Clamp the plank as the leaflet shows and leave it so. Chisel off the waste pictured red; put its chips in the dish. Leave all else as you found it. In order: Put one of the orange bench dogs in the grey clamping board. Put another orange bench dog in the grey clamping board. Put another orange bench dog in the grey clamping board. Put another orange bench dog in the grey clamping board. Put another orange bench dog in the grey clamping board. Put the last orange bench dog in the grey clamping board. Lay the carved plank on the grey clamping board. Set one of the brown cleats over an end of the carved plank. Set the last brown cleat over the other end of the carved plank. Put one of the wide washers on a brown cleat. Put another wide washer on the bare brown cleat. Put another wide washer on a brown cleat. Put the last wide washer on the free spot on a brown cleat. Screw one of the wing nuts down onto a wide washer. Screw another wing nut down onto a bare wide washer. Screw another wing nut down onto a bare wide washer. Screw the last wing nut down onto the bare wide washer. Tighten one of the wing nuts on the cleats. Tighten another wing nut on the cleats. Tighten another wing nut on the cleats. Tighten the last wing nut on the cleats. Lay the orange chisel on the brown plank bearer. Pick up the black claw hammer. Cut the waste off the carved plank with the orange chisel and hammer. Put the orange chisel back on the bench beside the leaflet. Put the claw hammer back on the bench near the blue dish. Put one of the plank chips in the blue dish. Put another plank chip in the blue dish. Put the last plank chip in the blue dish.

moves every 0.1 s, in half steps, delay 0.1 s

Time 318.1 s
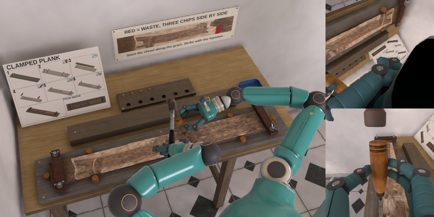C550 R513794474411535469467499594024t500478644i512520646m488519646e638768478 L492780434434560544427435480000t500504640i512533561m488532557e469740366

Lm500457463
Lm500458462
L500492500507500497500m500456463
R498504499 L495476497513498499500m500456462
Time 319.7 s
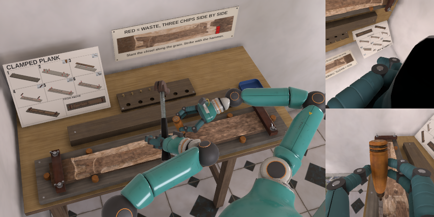C550 R512796474411535469467499594024t500478644i512520646m488519646e638768478 L486757432430544556429447453000t500504640i512533561m488532557e466734355

L551670518444518501500m500456463e514546582
L559700520434520501500m500456462e521556597
L514544505486504500500m500457463e503510517
L467376488544488496500m500459461e482462434
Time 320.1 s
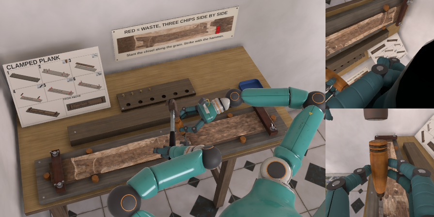C550 R512796474411534470467500595024t500478644i512520646m488519646e638768478 L494786435434560544427435480000t500504640i512533561m488532557e469741367

R502502494503500499500 L452334477558484493500m500456463e475458415
L464376482547488495500m500457463e483472436
L483442496526494498500m500458462
L496482502m500456463
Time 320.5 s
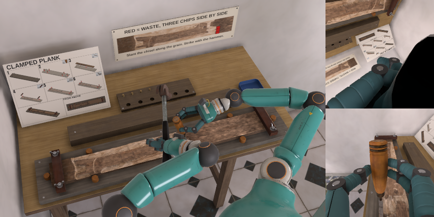C550 R512796473411535470467499595024t500478644i512520646m488519646e638768478 L485758431430545555429447454000t500504640i512533561m488532557e466734354

Lm500456462
Lm500457463
L515548506486506500500m500459461
L554668520443518502500m500456463e516544583
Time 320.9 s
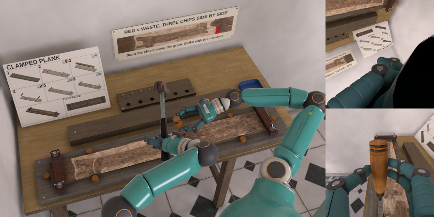C550 R512796474411535470467499595024t500478644i512520646m488519646e638768478 L485758432430545556429447453000t500504640i512533561m488531557e466735356

R501500503 L561700524434520501500m500457463e524556601
R499500504 L513542506487504498500m500458462e502512518
L465374488542488495500m500456463e480464433
L451336476558484493500e476458414
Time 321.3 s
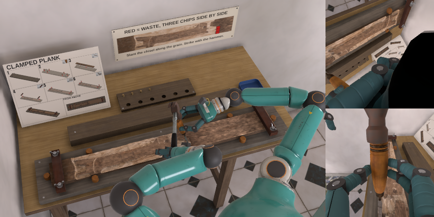C550 R512796475411535470467499595024t500478644i512520646m488519646e638768478 L491779435433558547427437473000t500504640i512533561m488531557e468738363

L464378482547488495500m500457463e483472436
L483440496526494498500m500459461
L496482502m500456463
Lm500457463
